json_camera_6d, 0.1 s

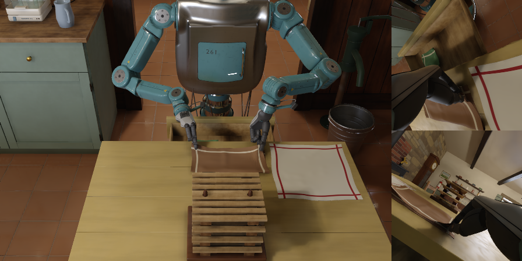R -2 55 1463, 25 97 -2, 0 -2 -100, 0, tips 15 40 125, 16 53 126, 7 45 63. L 234 62 1454, 0 98 -19, 53 -16 -83, 0, tips 13 -40 125, 17 -51 126, 7 -45 63. Base. Camera 1779, 0 -78 -62
{"right": {"position": [-0.002, 0.055, 1.463], "rotation": [0.967, -0.253, 0.009, 0.003, -0.024, -1.000], "gripper": 0.000, "thumb": [0.015, 0.040, 0.125], "index": [0.016, 0.053, 0.126], "middle": [0.007, 0.045, 0.063]}, "left": {"position": [0.234, 0.062, 1.454], "rotation": [0.850, 0.105, 0.516, 0.526, -0.163, -0.834], "gripper": 0.000, "thumb": [0.013, -0.040, 0.125], "index": [0.017, -0.051, 0.126], "middle": [0.007, -0.045, 0.063]}, "base": [0.000, 0.000, 0.000]}

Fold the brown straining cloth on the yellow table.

{"right": {"position": [-0.002, 0.054, 1.466], "rotation": [0.968, -0.253, 0.009, 0.003, -0.024, -1.000], "gripper": 0.000, "thumb": [0.017, 0.061, 0.116], "index": [0.020, 0.032, 0.117], "middle": [0.007, 0.045, 0.063]}, "left": {"position": [0.234, 0.060, 1.457], "rotation": [0.850, 0.105, 0.516, 0.526, -0.163, -0.835], "gripper": 0.000, "thumb": [0.017, -0.062, 0.117], "index": [0.020, -0.032, 0.117], "middle": [0.007, -0.045, 0.063]}, "base": [0.000, 0.000, 0.000]}
